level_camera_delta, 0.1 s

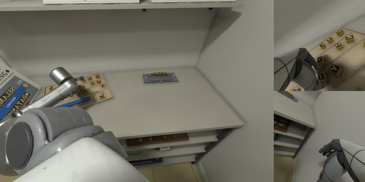R 533 462 -70, 0 100 0, 42 0 91, 104, tips 9 -10 133, 25 112 135, 6 113 135, -11 113 131. L -407 544 573, 0 100 1, 44 0 -90, 10, tips 15 -32 134, 17 -68 135, 7 -47 78, -11 -44 70. Base. Head 50 43. Camera 1373, 0 68 73, 100 0 0

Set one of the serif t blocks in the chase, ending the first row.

R500500500500500500500t500500500i500500500m500500500r500500500 L501484500500500500490t501483495i502515495m500500496r500500497 B500500500
